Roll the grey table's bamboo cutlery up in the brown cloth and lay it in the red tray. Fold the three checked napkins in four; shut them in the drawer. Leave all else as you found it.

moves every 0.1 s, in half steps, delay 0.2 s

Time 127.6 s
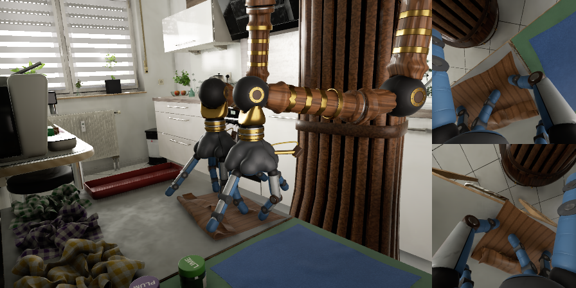C513 R497581454500600500527500404035t500473679i646500658m500527679r356500659e539517551 L518581418499600500572500430033t500527679i646500658m500474679r357500660e619518445

R500504515500494500500 L510506519501494498500
R500506515500494500500 L512506520500494500500
R500504515500494500500 L512506520500494500500
R500504517501496498500m501501500 L510506519501494498500
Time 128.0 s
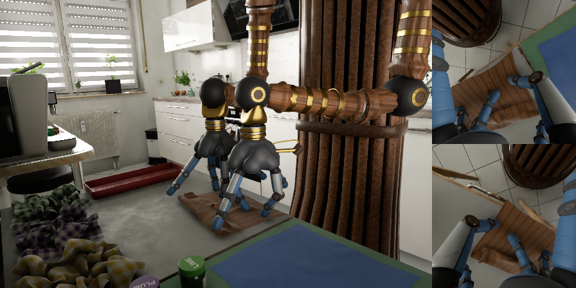C513 R497581456500600500531500405034t500473679i646500658m500527679r356500659e539517554 L519581421500600500575500433034t500527679i646500658m500473679r357500660e620518447

R500506515501496498500 L510506519501496498500
R501506513500494500500t500499501 L508506518500496500500m501497502
R500506511t500499501 L507506514498496499500
R501506509500498500500 L506506511
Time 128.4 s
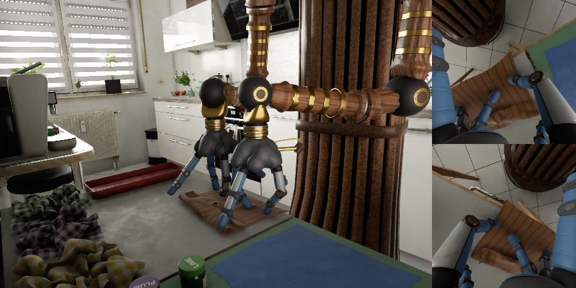C513 R497581459500600500536500407034t500473679i646500658m500527679r356500659e539516557 L521581425499600500577501437034t500527679i646500658m500473679r357500660e623519448

L505506509501498498500
R500504506
Rt500497501 L502506505
Lt500500501
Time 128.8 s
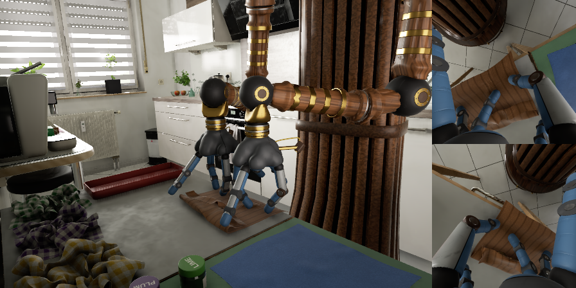C513 R497581460500600500537500407033t500474679i646500658m500527679r356500659e539516557 L522581426499600500579501438034t500527679i646500658m499473679r357500660e624519449

hold
R500500504 L502500505
R500490504m500499500 L502492505m502497501
R499478504t500499500 L501478503
R499468504t500501500 L499466502t500500499m500501499
